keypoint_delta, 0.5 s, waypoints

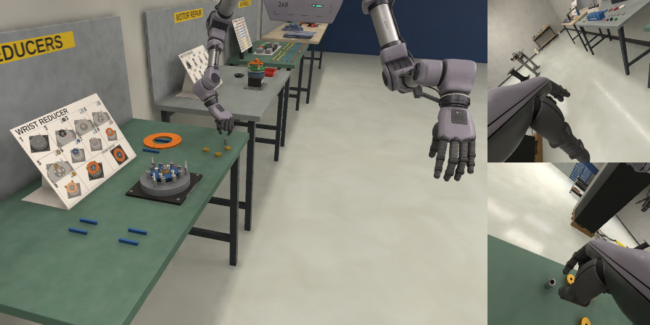R -72 626 1502, 0 100 0, 86 0 -50, 12, tips 14 27 124, 22 65 126, 5 43 74, -11 40 66, -27 38 60. L 488 392 776, 0 100 0, 25 0 97, 96, tips 15 12 123, 26 -105 124, 5 -106 125, -16 -106 122, -40 -102 103. Base. Camera 692, 1 46 89, 100 -3 0

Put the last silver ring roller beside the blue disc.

R503535510498499504506499500t500500500i500500500m500500500r500500500l500500500 L500500500 B500500500
